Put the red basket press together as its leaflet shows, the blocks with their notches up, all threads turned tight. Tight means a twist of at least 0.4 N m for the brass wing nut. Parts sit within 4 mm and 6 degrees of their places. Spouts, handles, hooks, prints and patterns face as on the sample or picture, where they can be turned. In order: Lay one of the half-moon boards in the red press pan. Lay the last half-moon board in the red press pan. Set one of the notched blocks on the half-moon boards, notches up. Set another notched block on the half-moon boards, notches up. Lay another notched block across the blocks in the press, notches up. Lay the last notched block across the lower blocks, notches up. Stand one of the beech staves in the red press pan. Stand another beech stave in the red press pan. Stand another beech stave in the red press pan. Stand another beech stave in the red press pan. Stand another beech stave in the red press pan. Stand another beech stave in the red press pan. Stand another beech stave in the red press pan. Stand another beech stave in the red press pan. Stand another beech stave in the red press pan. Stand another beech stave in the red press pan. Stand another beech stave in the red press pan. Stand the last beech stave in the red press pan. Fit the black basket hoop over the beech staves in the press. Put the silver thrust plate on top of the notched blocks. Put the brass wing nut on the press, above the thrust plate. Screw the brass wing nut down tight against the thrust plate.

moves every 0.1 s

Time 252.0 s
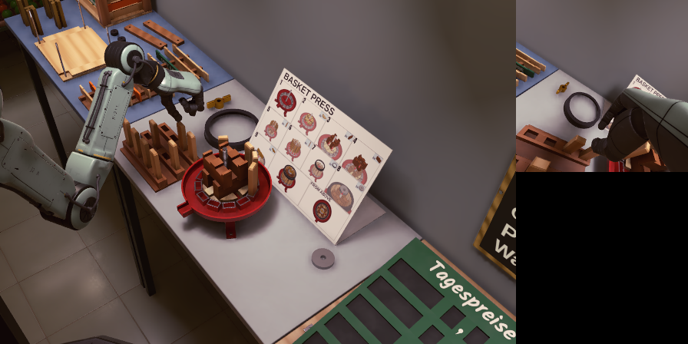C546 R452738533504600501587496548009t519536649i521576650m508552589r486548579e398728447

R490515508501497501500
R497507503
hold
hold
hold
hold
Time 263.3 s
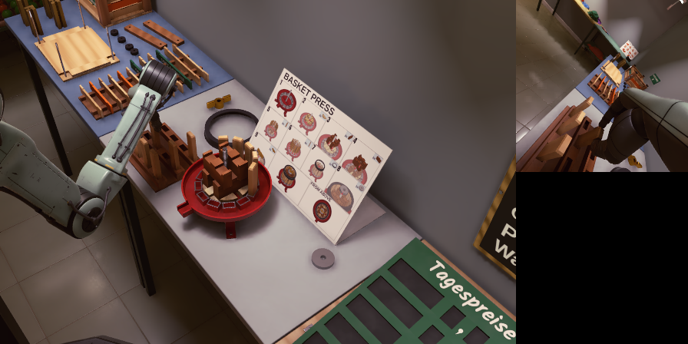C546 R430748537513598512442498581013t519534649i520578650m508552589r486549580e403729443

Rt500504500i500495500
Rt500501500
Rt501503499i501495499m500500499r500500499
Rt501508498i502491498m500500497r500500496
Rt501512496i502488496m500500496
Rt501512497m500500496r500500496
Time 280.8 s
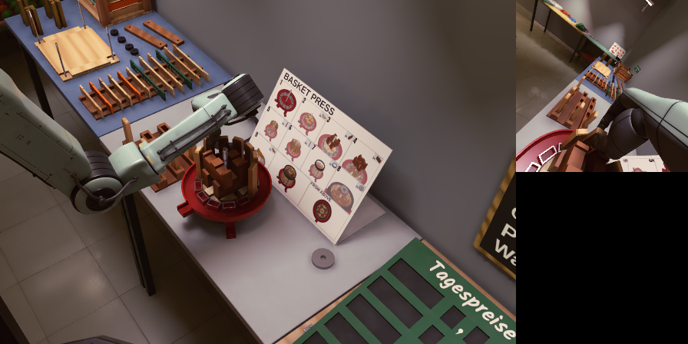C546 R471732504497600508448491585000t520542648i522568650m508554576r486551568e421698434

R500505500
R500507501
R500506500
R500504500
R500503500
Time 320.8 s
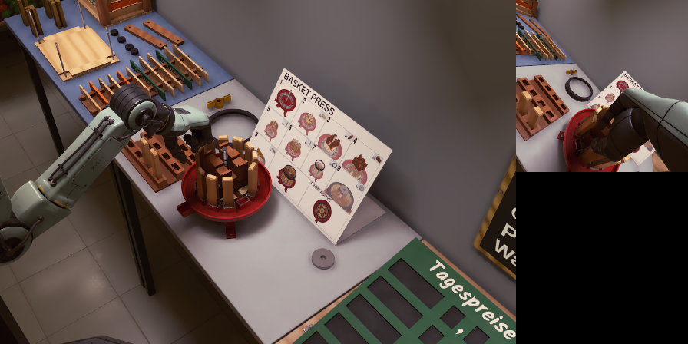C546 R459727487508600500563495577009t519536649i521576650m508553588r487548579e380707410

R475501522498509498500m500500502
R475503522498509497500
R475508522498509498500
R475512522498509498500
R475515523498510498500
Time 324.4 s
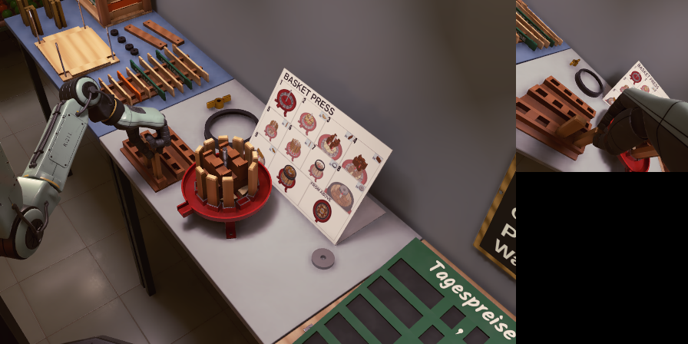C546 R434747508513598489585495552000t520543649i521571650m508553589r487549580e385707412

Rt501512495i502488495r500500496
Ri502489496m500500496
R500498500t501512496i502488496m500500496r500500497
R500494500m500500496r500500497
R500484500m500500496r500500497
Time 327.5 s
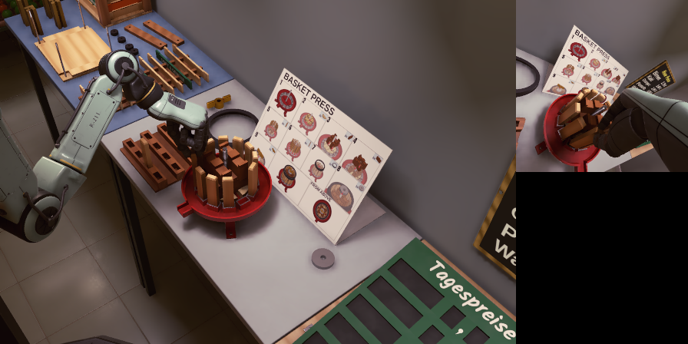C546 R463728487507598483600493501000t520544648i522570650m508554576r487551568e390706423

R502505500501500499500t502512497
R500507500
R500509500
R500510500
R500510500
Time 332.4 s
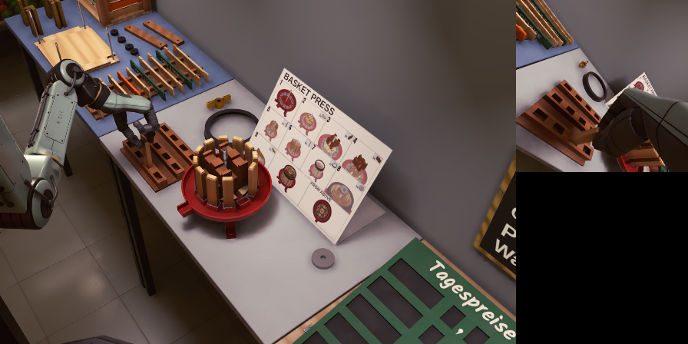C546 R427748519522594475585494553002t520542649i521573650m508552589r487549580e386706428

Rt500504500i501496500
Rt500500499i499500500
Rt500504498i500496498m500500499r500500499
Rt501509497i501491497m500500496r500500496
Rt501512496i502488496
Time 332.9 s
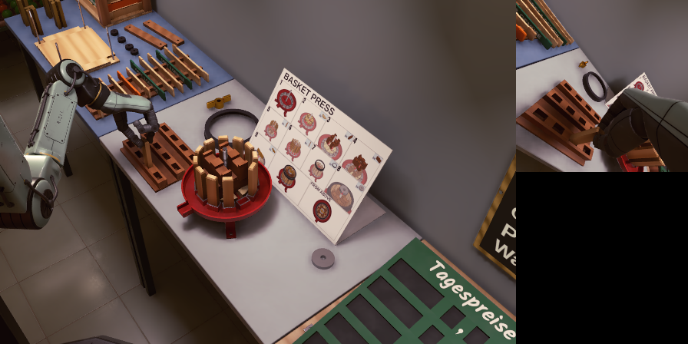C546 R427748519522594475585494553000t520544648i521570650m508552587r487549577e386706428

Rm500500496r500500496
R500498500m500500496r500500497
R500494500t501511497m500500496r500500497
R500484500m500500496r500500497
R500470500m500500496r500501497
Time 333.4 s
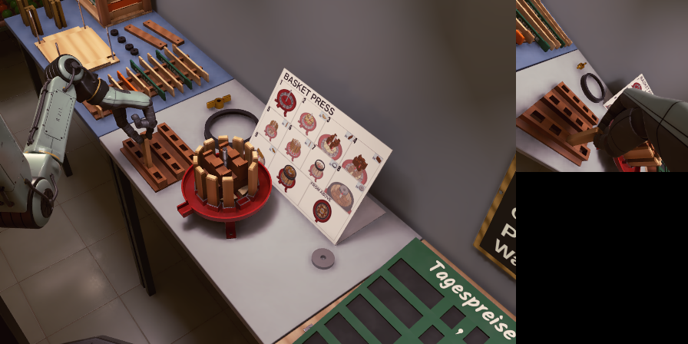C546 R427743519522594475585494553000t519544648i522570650m508553581r487549572e386706429

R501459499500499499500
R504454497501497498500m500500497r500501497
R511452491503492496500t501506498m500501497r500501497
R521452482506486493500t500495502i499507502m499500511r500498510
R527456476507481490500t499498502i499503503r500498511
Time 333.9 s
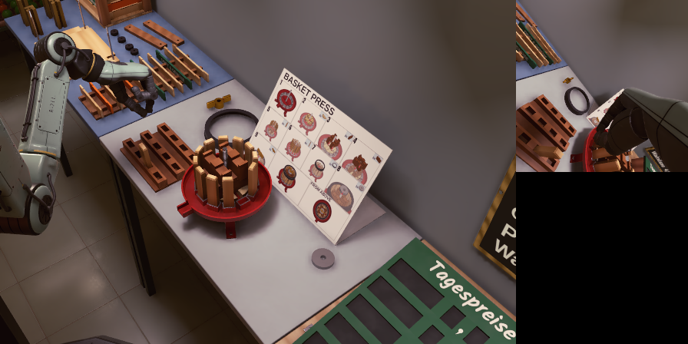C546 R432719515531594484577485562000t520549647i522566648m508553580r487549571e386706425

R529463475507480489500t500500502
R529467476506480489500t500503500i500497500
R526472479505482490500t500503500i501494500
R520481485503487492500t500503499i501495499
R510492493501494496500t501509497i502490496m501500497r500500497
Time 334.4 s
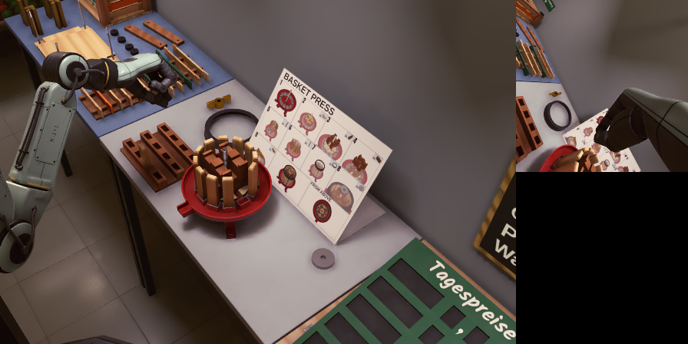C546 R447702504549587507547467582000t519549649i522563651m507553589r487548580e382706406

Rt501511497i502488496m501500496r500500496
Rt501507498i501494498m500500496
Rt500504499i500496499m500500497r500500498
R498501501500501501500t500498500i500500499m500499500r500501500
R495505502500503502500t500490500i499508500m500500504r500500503
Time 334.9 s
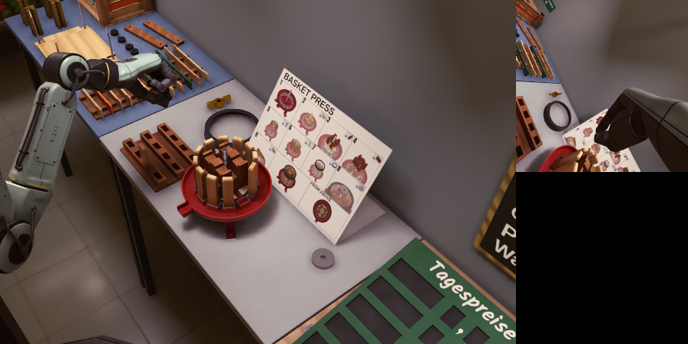C546 R447702505548587507548467582000t519548649i522565650m508552585r487549576e382706405

R490516505500506503500t500485500i498515501m500500505r500500504
R483528509500510505500i499512500
R478539511500513507500t500493500m500500502
R476546513500515508500i500501499
R475549513501515508500
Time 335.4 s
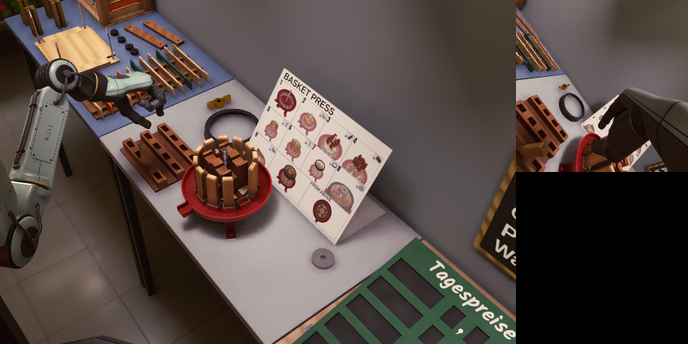C546 R436722510538592497568474568011t519535649i521578650m508552590r487549579e384707407

R476548512501515508500
R478544510501513508500
R482537509502511506500
R489525505502507504500t500501500
R495512503501503502500
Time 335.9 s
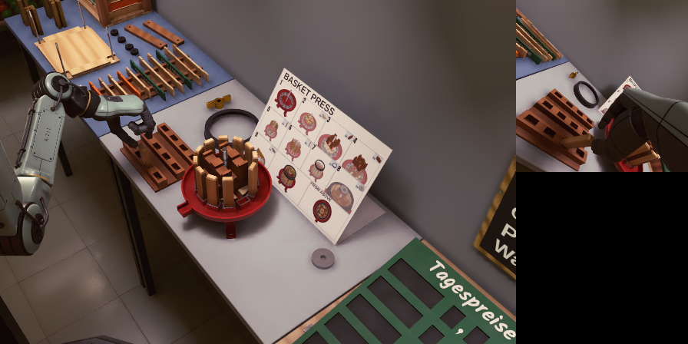C546 R426742514528596493583480552011t519535649i521577650m508552590r487549579e385707413

R498504501
R499501500500500501500
hold
hold
hold
R501500499
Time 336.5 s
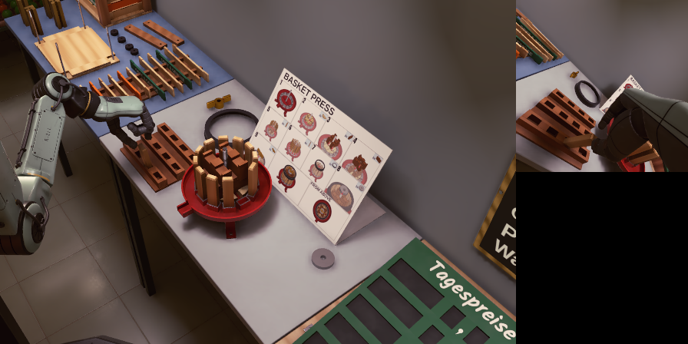C546 R425742514527596493583480552011t519535649i521577650m508552590r487549579e385707414

R502500498501501500500
R502502498
R502505499
R501511499
R501515500
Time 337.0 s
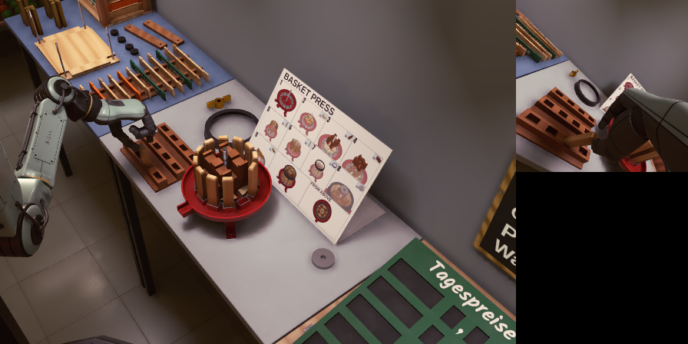C546 R426745513527596494584480551010t519535649i521577650m508552590r487549579e385707412

R500513500
R500507500
R500503499
hold
hold
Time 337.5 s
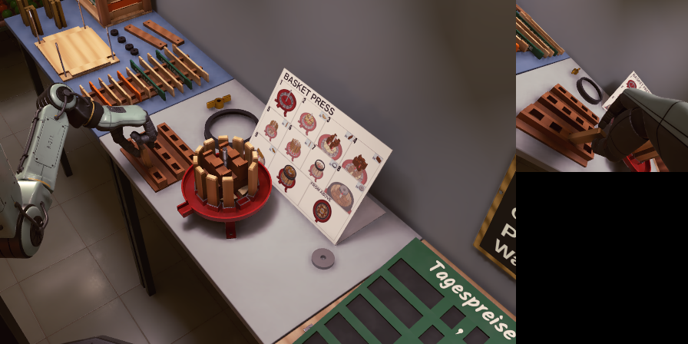C546 R426749513527596494583480551011t519535649i521577650m508552590r487549579e385707412

hold
Rt500503500i500498500
Rt500505500i500496500
Rt500505500
Rt500505500i500496500
Rt500504500i500496500
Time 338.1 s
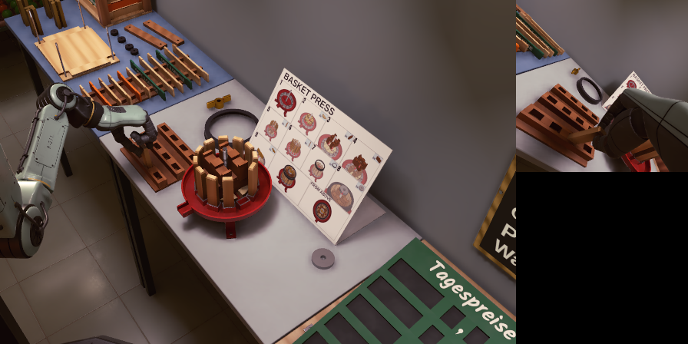C546 R426749513527596494583480551002t519542649i521573650m508552590r487549579e385707412

Rt500504500i501496500
Rt500502500
Rt501504499i501496499m500500499
Rt501509497i501491497m500500496r500500497
Rt501512495i502487495
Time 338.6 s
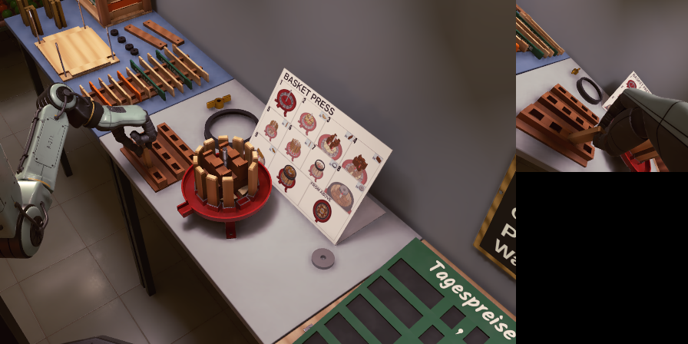C546 R426749513527596494583480551000t520544649i522570650m508553587r487549578e385707412

Rm500500496r500500496
Rt501513496i502488496m500500496r500500497
R500499501499500500500m500500496r500500497
R500497503497500500500m500500496r500500497
R500494505494500500500m500500496r500501497
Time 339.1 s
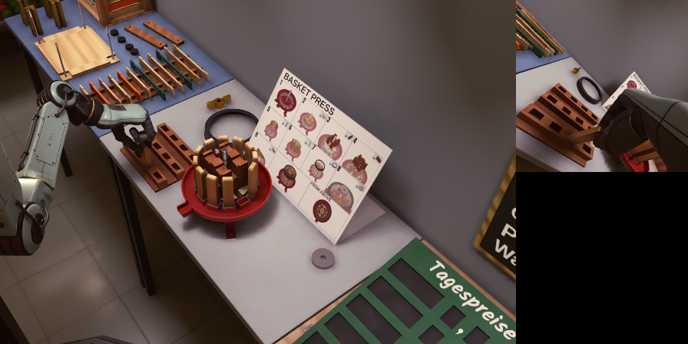C546 R426748514527596491583481552000t519544648i522570650m508553581r487549572e385707413

R500490507493500500500m500500496r500501497
R500485507492501500500
R500480507492500501500m500501497r500501497
R501481504495499500500
R504486499498498499500
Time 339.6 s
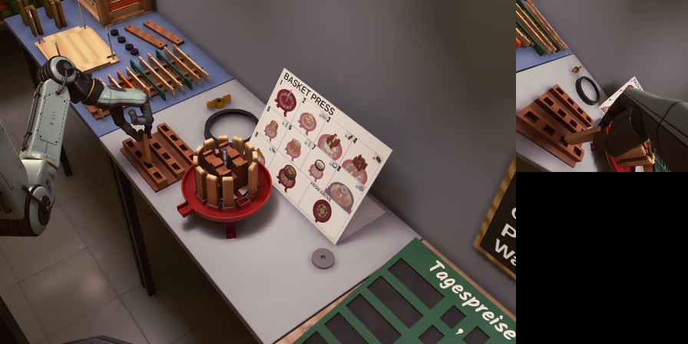C546 R427739517527594480583488554000t519544648i522570650m508554576r487550568e386706424

R510483492501493498500t502512496r500501499
R519471485503487497500
R525462480503483496500
R528461478503481495500
R528463479503481495500
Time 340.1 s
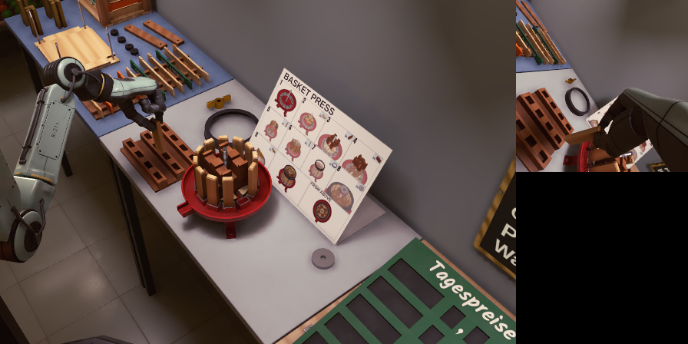C546 R439722508537593493564480575000t520544648i522570650m508554576r487551568e385707411

R526466481502482495500
R523469483501484495500
R522471484500485496500
R522473484500486496500
R522475485500486497500
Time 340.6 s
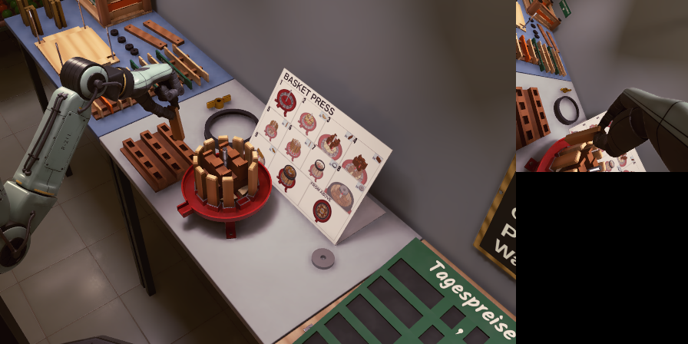C546 R452705499544590507537475590000t520544648i522570650m508554576r487551568e380706406

R522477485499486497500
R522478485498486497500
R523484485497486498500
R523492484497485498500
R523495484497485499500
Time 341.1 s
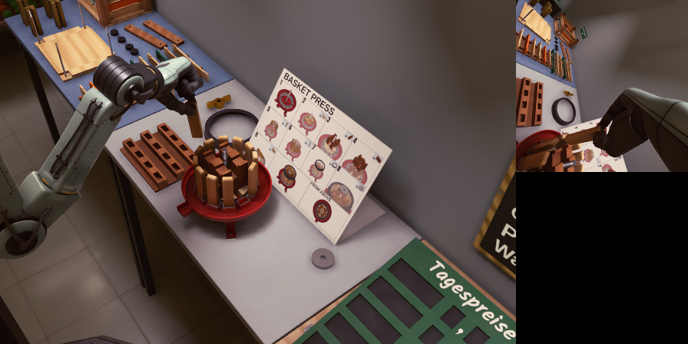C546 R465697491544588516509478597000t520544648i522570650m508554576r487551568e386707415

R526496483496484499500
R529498481495481500500
R532501479494479501500
R537504477493478502500
R539509476492477503500
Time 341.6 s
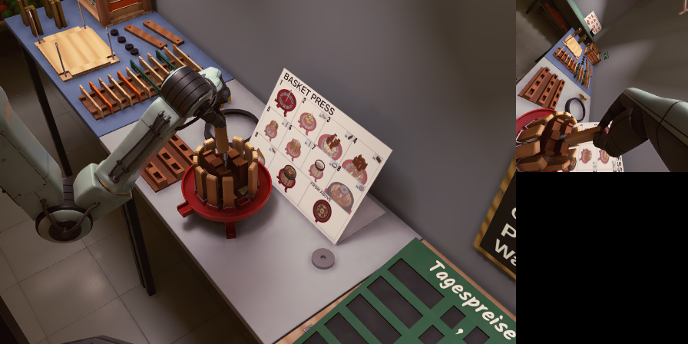C546 R482697480536590523471487595000t520544648i522570650m508554576r487551568e409704421

R536520477493478503500
R530532481494480503500
R520542487495486503500
R511546493496493501500
R504544497498498500500
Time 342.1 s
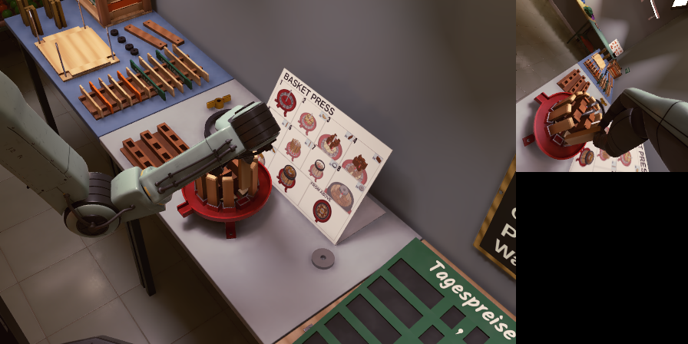C546 R494718472525594524447493584000t520544648i522570650m508554576r487551568e423699421

R501538500
R499526500
R500512500
R500504500
hold
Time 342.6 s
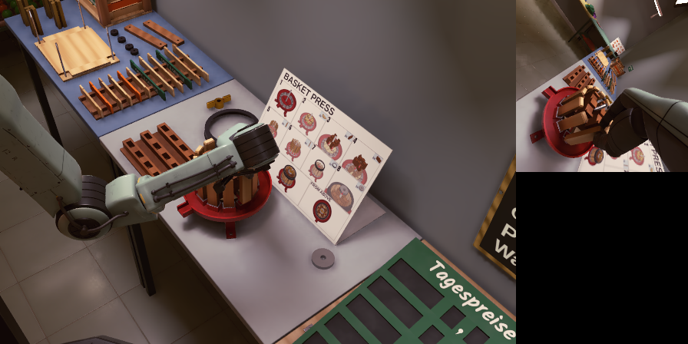C546 R494728472525594524447493585000t520544648i522570650m508554576r487551568e420701420

hold
R500500500
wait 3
R498500501501499500500
R497501503502499500500
R497502504503499499500
